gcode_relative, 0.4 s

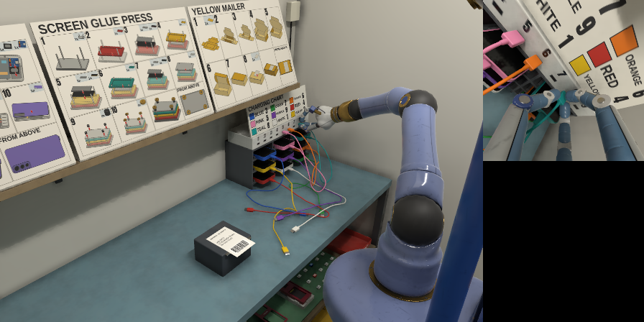R 654 -457 186, 90 -1 -44, 18 -90 39, 13, tips 0 -14 146, 10 6 144, -13 10 147. Base. Camera -129 816 759, 59 -67 -45, -75 -66 0

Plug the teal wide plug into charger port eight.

G91 G1 X-17.4 Y0.9 Z0.1 A0.0 B1.0 C0.3 S18.0
M100 (thumb) 0.0 -7.8 1.3
M100 (index) 3.8 2.7 0.6
M100 (middle) -9.4 8.8 3.2
M100 (base) -0.2 0.1 -0.1
